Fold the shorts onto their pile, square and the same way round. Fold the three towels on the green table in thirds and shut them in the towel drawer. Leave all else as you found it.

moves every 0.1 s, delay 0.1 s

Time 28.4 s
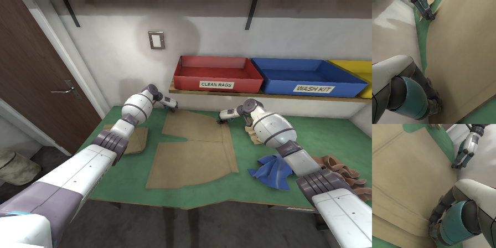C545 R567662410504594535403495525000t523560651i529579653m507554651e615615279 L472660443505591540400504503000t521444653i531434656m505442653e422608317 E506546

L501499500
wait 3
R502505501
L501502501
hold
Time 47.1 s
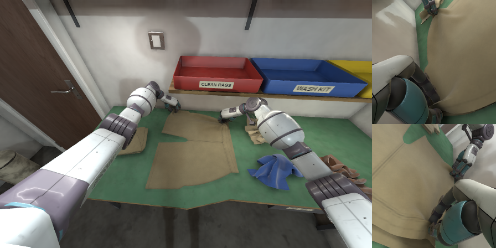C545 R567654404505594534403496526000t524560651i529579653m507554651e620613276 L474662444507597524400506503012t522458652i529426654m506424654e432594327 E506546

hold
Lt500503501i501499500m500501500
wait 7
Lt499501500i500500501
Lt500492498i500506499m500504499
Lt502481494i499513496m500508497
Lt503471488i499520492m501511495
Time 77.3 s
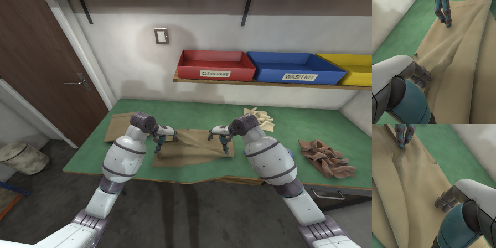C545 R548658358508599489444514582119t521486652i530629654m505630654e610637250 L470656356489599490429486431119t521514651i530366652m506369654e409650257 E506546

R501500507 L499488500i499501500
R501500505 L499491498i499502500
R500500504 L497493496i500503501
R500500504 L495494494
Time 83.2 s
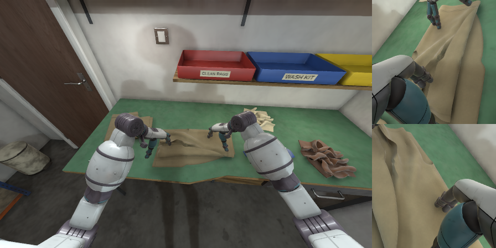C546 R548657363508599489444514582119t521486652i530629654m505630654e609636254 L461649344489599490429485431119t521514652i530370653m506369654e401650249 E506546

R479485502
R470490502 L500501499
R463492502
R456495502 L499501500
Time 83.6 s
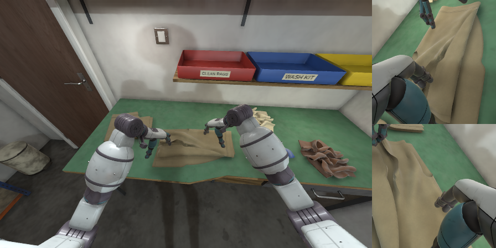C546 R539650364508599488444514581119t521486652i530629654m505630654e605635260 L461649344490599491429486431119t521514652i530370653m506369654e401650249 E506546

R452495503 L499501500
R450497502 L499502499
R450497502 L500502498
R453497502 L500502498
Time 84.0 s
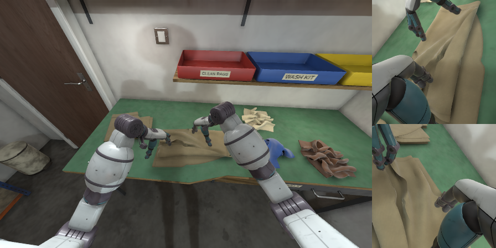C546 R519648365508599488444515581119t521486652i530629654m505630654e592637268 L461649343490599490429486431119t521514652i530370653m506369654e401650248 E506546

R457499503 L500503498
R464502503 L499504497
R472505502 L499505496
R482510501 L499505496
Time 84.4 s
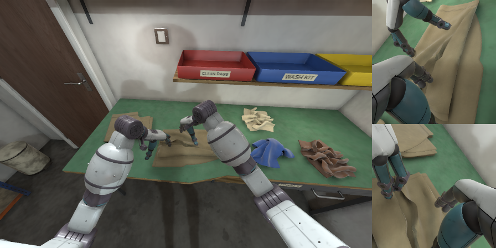C546 R501647366508599488444515581119t521486652i530629654m505630654e580638274 L461650342490599491429486431119t521514652i530370653m506369654e401650246 E506546

R489512500 L500505496
R495509500 L500503497
L500501499
hold
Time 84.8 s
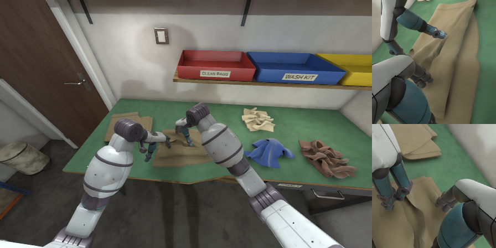C546 R496652366508599488444515581119t521486652i530629654m505630654e576639275 L460652341490599491429486431119t521514652i530370653m506369654e400651244 E506546

hold
hold
R500501500 L500501500
R500503500 L500502500
R500505500 L500504500
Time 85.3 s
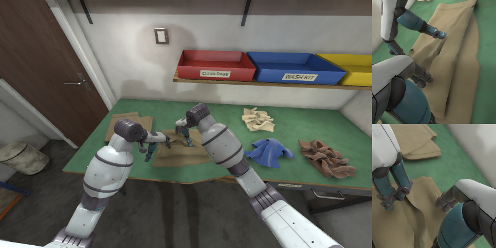C546 R496652366508599488444514581119t521486652i530629654m505630654e576639274 L460653341490599491429486431119t521514652i530370653m506369654e400651244 E506546

R500506500 L500504500
R500505500 L500504500
R500505500 L500504500
R500505500501501500500 L500504499
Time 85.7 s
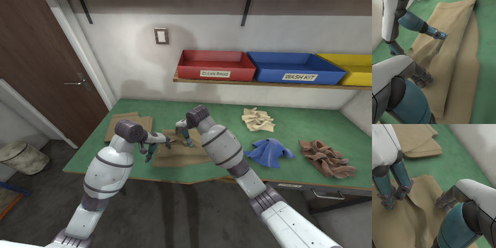C546 R496654366508599488444514581119t521486652i530629654m505630654e576639273 L460654341490599491429486431119t521514652i530370653m506369654e400651243 E506546

R500506500 L500504500500501500500
R500505500 L500504500
R500506500 L500504500
R500506500 L500504500
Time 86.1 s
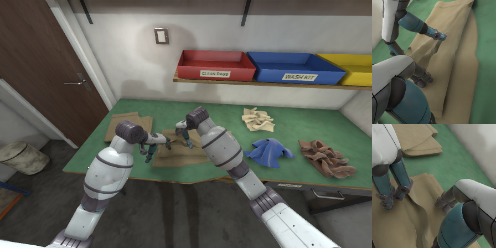C546 R496656366508599489444514582119t521486652i530629654m505630654e577640272 L460656341490599491429486431119t521514652i530370653m506369654e400651242 E506546

R501506500 L500504500
R501504501
hold
hold
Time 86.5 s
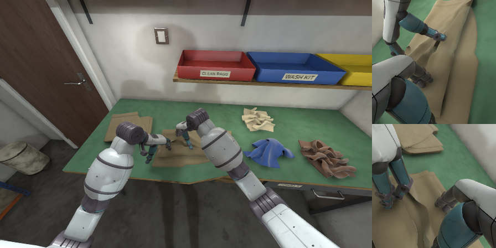C546 R496659367508599489444514582119t521486652i530629654m505630654e577641271 L460657341490599491429486431119t521514652i530370653m506369654e400651241 E506546

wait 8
R500501500 L500501500
R500502500 L500502500
R500503500 L500503500499499500500
R500503500
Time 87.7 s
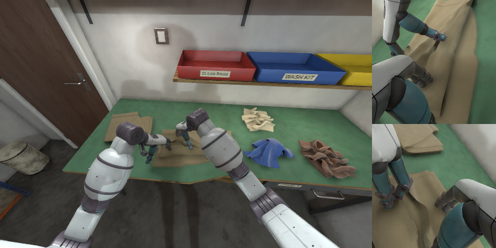C546 R496659367508599489444514582119t521486652i530629654m505630654e577641271 L460658341490599490429486431119t521514652i530370653m506369654e400651241 E506546

Rm501501500 L500501500
R500500500 L500500500
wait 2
Lm500501500
Lm500501500
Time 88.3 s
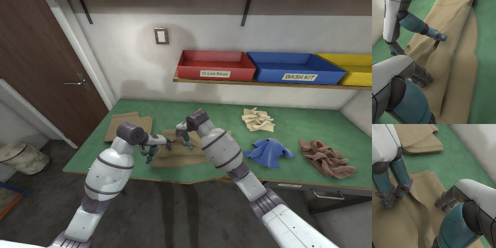C545 R496659367508599489444513582119t521486652i530629654m506630654e577641271 L460658341490599490429486431119t521514652i530370653m506370654e400651241 E506546

Lm500501501
Rm500501500
R500500501 L499500499
R500500503 L499500496
R500500505 L499501493
R501501506 L499501490
R501501507 L499500488
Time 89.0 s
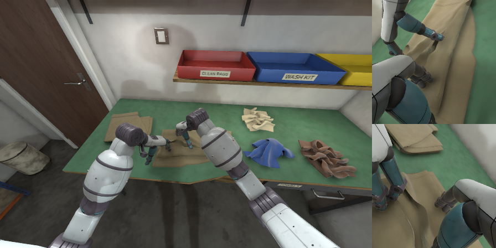C545 R496659368508599489444514582119t521486652i530629654m506630654e576640272 L460658339490599490429486431119t521514652i530370653m506370655e399651240 E506546

R501501508499500500500 L499500487
R501501509m499502500 L499500488m501501500
R501501509 L498501488
R501501508 L498500488
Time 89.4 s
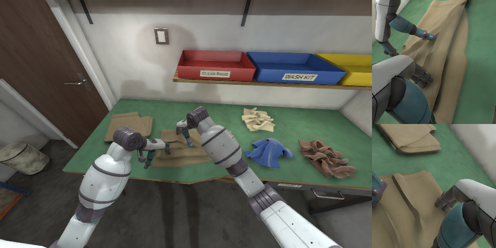C545 R496659371508599488444514582119t521486652i530629654m506631654e576639274 L460658333490599490429486431119t521514652i530370653m506370655e398651235 E506546

R501501508e505493508 L499500488500501500500
R501500508m499500500e509491510 L499500488
R501500508e509490510 L499501490500500501500
R501501506e506493507 L499501492m500500499
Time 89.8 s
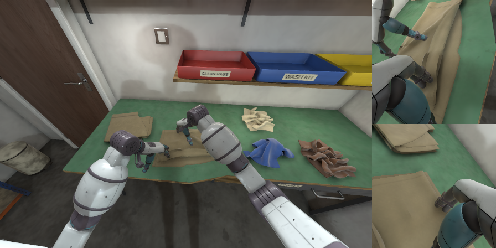C545 R496659375508599488444514582119t521486651i530629654m506630655e577637277 L459658328490599491429486431119t521514652i530370653m506370655e396651230 E506546

R501501504 L500500494500500500500i500501500
L500501496
Rm499502500
L500500500
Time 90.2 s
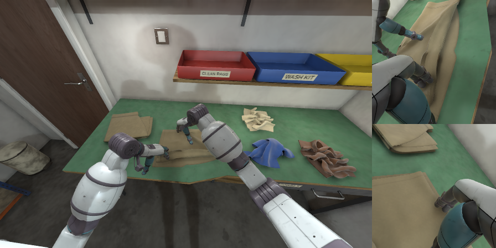C545 R497659376508599488444514582119t521486651i530629654m506630655e579635279 L459658326490599491429486431119t521514652i530371653m506370654e396651228 E506546

hold
R500500501
hold
hold
hold
hold
hold
hold
hold
hold
hold
Rm501500500
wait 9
Rm500500499
hold
hold
hold
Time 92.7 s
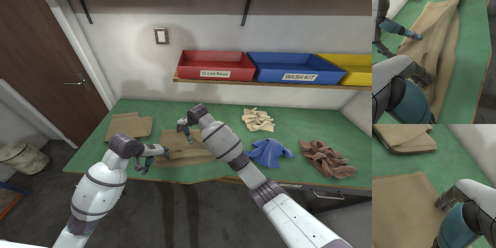C546 R497659376508599488444514582119t521486651i530629654m506630655e579635279 L459658326490599491429486431119t521514652i530371653m506370654e395651227 E506546

hold
Rm499500501
hold
hold
hold
hold
hold
hold
Rm501500500
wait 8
Rm499500500 L499500497
L499501494
L499501491
L499500489
L499500488m499500501
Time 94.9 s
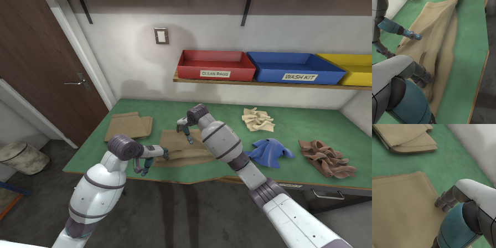C546 R497659376508599488444514582119t521486651i530629654m505630655e579635279 L458658324490599491429486431119t521514652i530371653m506370654e395651225 E506546

L499501488e500500488
L499501487e500500488
L499500487499500500500e499499489
L498501488m500501500e498499489
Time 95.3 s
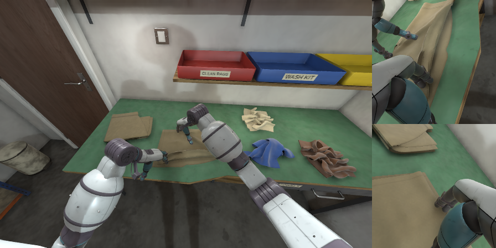C546 R497659376508599488444514582119t521486651i530629654m505630655e579635279 L458658319490599491429486431119t521514652i530371653m505369655e394651220 E506546

Rm501500500 L498501488
L499501488m501501500
L499500488
R500501500 L499501489
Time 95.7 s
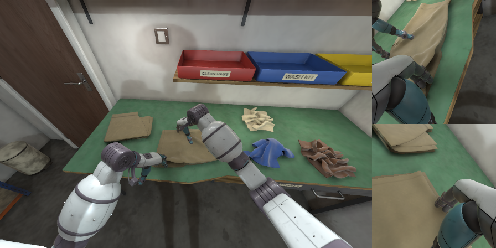C546 R497659376508599488444514582119t521486651i530629654m506630654e579635279 L457658313490599490429486431119t521514652i530371653m506369654e393650215 E506546

L499501490
L499501492
L499500495
Lm499500500
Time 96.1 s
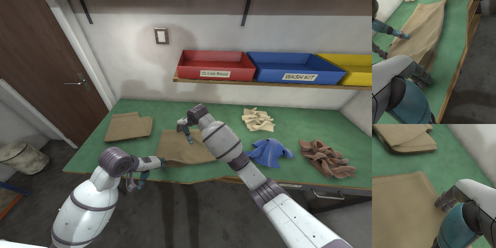C545 R497659376508599488444514582119t521486651i530629654m506630654e579635279 L457659309490599490429486431119t521514652i530371653m506370655e392649210 E506546

hold
hold
hold
Rm499500500
hold
hold
hold
hold
hold
hold
hold
Rm501500500
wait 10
Rm499500500
hold
hold
hold
hold
hold
hold
hold
Rm501500500
hold
hold
hold
hold
hold
hold
hold
hold
Rm500500501
hold
hold
hold
L500500496
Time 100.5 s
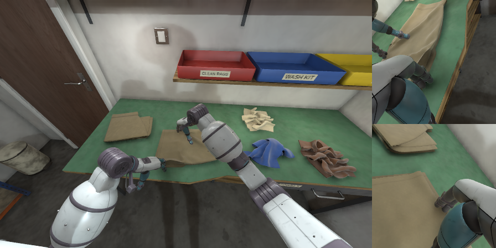C545 R497659376508599488444514582119t521486651i530629654m506630655e579635279 L457659309490599490429486431119t521514652i530371653m505370655e392649210 E506546

Rm499501500 L500501493
Rm499501499 L499501491
L499501492
L499501492
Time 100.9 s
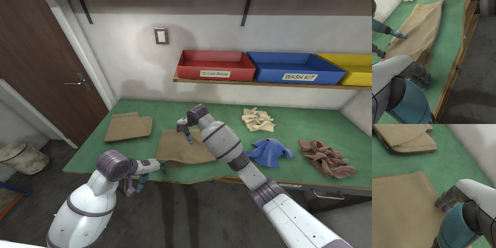C545 R497659376508599489444514582119t521486651i530629654m505630655e579635279 L457659306490599490429486431119t521514652i530371653m505370655e391649207 E506546

L499501492
hold
hold
Rm501500500 L500500500
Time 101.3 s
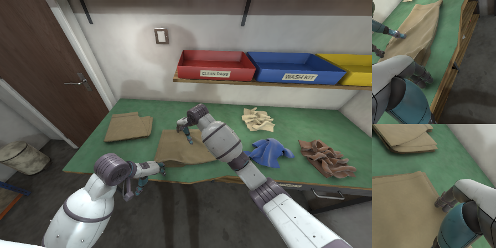C545 R497659376508599488444514582119t521486651i530629654m505631654e579635279 L456659303490599490429486431119t521514652i530371653m505370655e390648204 E506546

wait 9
Rm500500501
hold
hold
Rm499500500
hold
hold
hold
hold
hold
Rm500501499
hold
hold
Rm501500500
hold
hold
hold
R500489500t500505502i500498501m500497501 L492494502501503499500t500495502i500506502m500502500
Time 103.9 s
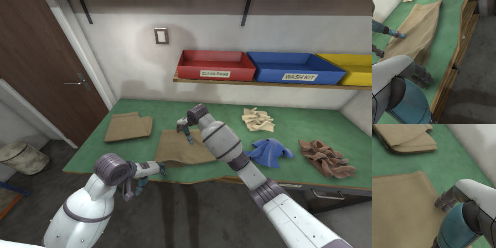C546 R497659376508599488444514582119t521486651i530629654m506630654e579635279 L456659303490599490429486431119t521514652i530371653m505370655e390648204 E506546

R501479500t500509502i500494501m500494501 L483487504502505498500t500491502i500510502m500505500e486493502
R503474500501501500500t500512501i500491500m500491500 L476483508502504498500t500489501i500512501m500508500e484491503
R507480497501503501500t500512500i500490500m500489500 L474484512502502498500t500488500i500512500m500510500e486492504
R516483492502505501500i500491500m500489500 L475485517503498498500i500509499m500511500e490495506
